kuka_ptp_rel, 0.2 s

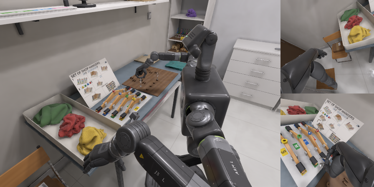R joints 117 103 -114 109 93 -52 8, 388 -470 171, 0 22 -97, 100 1 0, 0, tips 18 38 106, 19 52 108, 7 45 62, -10 42 56, -22 42 51. L joints 66 101 -42 131 87 -71 36, 354 381 295, 0 0 -100, -100 0 0, 96, tips 15 12 123, 21 -106 124, 4 -106 125, -13 -107 122, -28 -104 102. Torso joints 250. Base. Camera 186 653 806, 15 -81 -57, -98 -18 0

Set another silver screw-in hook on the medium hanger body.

R: PTP_REL {A1 -0.94, A2 -5.52, A3 0.82, A4 1.72, A5 0.58, A6 0.58, A7 2.55}
